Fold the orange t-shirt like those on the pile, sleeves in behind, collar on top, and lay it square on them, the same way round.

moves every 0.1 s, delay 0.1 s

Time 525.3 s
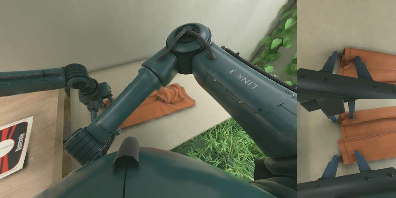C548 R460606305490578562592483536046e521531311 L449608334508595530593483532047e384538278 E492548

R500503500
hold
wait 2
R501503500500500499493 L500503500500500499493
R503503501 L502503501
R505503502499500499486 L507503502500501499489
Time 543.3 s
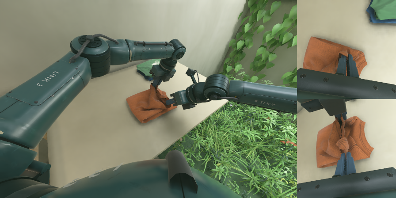C545 R523597337451576543584527547003e612545274 L507598366465593511584526548005e463535320 E512545

R507504499498500503500 L504504503500501503500
R506504500498500503500 L504504503500501503500
R506504500498500504500 L503504503500500503500
R504504500498500504500 L502505502500500503500
R503505500498500503500 L502505502499500503500
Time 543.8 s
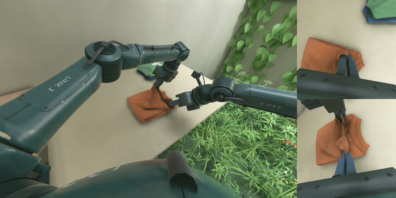C545 R527599337446574540582535546003e616548270 L509601368459591511582531547005e472539318 E512545

R503505501498500504500 L502505502499500503500
R503505501497500504500 L502506502499501503500
R502506500497500504500 L501506502500501503500
R501506500498500504500 L501505501500500503500
L500504500
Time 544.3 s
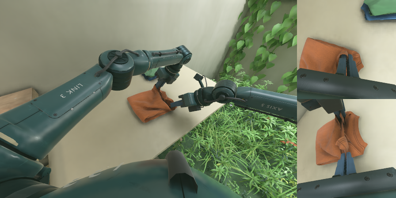C545 R528601337441572537579542545003e616550268 L510603369455589510581536546005e478543315 E512545

R501501500499500501500
R500500499
hold
R500501500
R503501502 L500500501
